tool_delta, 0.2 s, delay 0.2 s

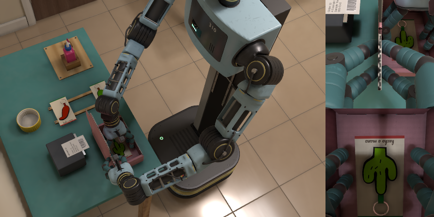R -68 1543 670, 20 92 -34, -87 0 -49, 71, tips 19 -44 131, 19 43 131, -19 44 131, -19 -44 131. L -86 1446 566, -37 64 67, 88 0 48, 0, tips 19 6 129, 19 -6 130, -19 -6 131, -19 6 130. Base. Camera 1574, 6 87 48, 100 -7 0

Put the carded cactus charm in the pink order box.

R504499490500500500503t500498500i500502500m500503500r500497500 L500500500500500500500t500478486i500534475m500535474r500466474 B500500500
